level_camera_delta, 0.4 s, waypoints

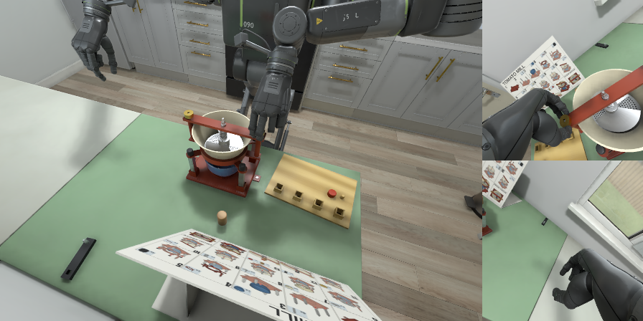R -387 332 612, 0 100 0, -33 0 -94, 16, tips 15 25 124, 15 69 125, 7 44 74, -10 40 66, -21 39 60. L 58 360 405, 0 100 0, 32 0 95, 19, tips 15 -29 124, 24 -63 125, 7 -63 126, -10 -40 66, -21 -39 59. Base. Camera 562, 2 76 65, 100 -3 0

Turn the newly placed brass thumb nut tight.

R500500500500500500501t500500500i500500500m500500500r500500500l500500500 L500500500500504500483t501481494i498509497m499509496r500500495l501500496
